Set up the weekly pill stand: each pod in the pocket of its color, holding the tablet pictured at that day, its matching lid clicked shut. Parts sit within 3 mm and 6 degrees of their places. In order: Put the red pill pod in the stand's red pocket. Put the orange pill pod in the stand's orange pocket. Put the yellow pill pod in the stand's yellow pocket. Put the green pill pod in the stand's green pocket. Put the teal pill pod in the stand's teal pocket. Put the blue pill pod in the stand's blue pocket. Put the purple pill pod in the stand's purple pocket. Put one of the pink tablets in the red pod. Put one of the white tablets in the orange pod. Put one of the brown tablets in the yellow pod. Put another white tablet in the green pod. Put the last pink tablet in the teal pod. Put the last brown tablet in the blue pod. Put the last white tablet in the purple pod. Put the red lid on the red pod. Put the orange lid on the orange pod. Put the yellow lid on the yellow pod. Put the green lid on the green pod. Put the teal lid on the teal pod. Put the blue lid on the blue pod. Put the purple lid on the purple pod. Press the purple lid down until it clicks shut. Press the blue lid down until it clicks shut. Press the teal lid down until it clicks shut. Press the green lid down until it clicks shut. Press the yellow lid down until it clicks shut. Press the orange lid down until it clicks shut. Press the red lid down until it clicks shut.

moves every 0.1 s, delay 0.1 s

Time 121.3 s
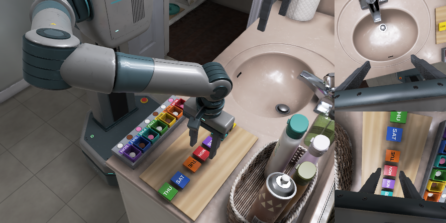C547 R524671370500600500423500564057e443578359 L587622468500600500430500428128e596574550

hold
R498504500
R498509499
R498512500
R499511500
R499508500
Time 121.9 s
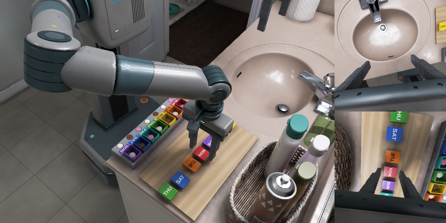C547 R524674369500600500423500564057e443580359 L586622468500600500430500428128e596574550

hold
R499501500
hold
R499499501500499500480
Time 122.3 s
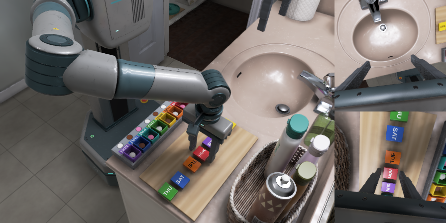C547 R524676369500600500423500564057e443581359 L586622468500600500430500428128e596574550

hold
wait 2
R499499500500500500493
R499499500500500500504
hold
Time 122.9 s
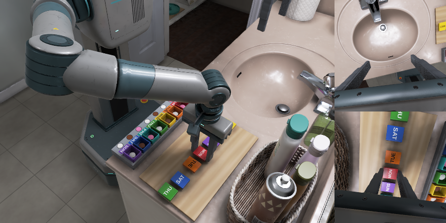C547 R524676369500600500423500563043e443581359 L586622468500600500430500428128e596574550

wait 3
R499493501
R499485502
R498471506e498483504
R496461514
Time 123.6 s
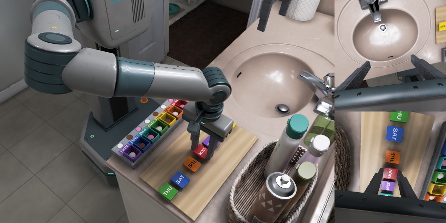C547 R524671370500600500423500563043e443579359 L587622468500600500430500428128e596574550

R491461531
R486469547500499500500
R482482559
R481491564e506483508
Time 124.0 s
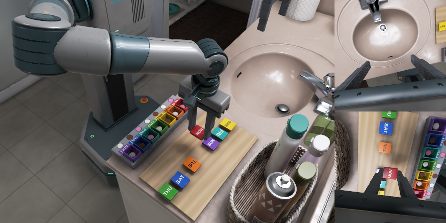C547 R520660384501600499422501563043e441570361 L586622468500600500430500428128e596574550

R481498567501499501500e512485510
R481500566e516486511
R482504562501499501500e519491511
R484506554501499500500e519494510
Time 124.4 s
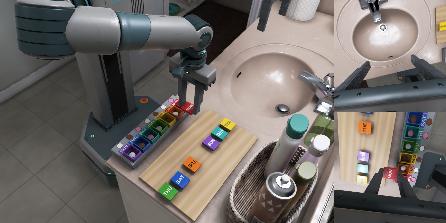C547 R513660407500600499422501562043e445564365 L587622468500600500430500428128e596574550

R489511537e516500506
R493512520
R497510507
hold
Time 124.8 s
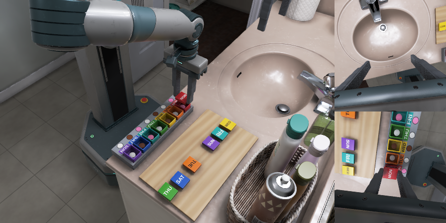C547 R511664417500600500421500562043e450564367 L587622468500600500430500428128e596574550

hold
hold
R498503500
R498507500
R499509500
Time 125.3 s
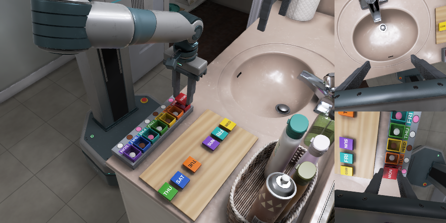C547 R511665417500600500421500562043e450565367 L587622468500600500430500428128e596574550

R499509500
R499508501
R499507501
hold
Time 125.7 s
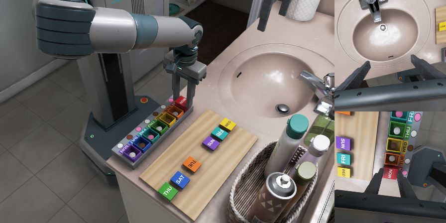C547 R511669417500600500421500562043e451567366 L587622468500600500430500428128e596574550

R499501500
hold
hold
R499501500500500500511
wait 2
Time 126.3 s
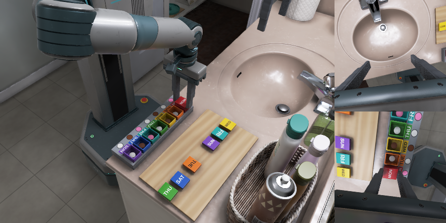C547 R511669417500600500421500562054e451567366 L587622468500600500430500428128e596574550

hold
R498494501
R498487501
R500481490
